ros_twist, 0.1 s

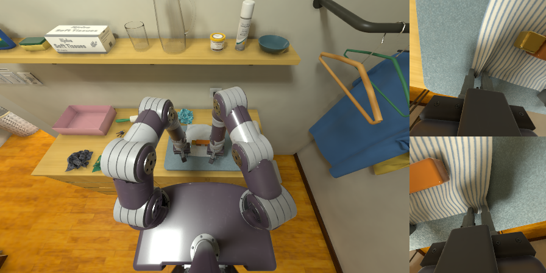R 370 -61 925, 0 0 -100, -13 -99 0, 19. L 380 132 925, 1 0 -100, 8 -100 0, 19. Base. Head 0 57. Camera 11 0 1725, 54 0 -84, 0 -100 0

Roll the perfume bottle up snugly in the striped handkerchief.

right_twist: {linear: {x: 0.000, y: 0.000, z: 0.000}, angular: {x: 0.00, y: 0.00, z: 0.00}}
right_gripper: {position: 0.011}
left_twist: {linear: {x: 0.000, y: 0.000, z: 0.000}, angular: {x: 0.00, y: 0.00, z: 0.00}}
left_gripper: {position: 0.011}
cmd_vel: {linear: {x: 0.000, y: 0.000}, angular: {z: 0.00}}
head: {pan: 0.00, tilt: 0.00}
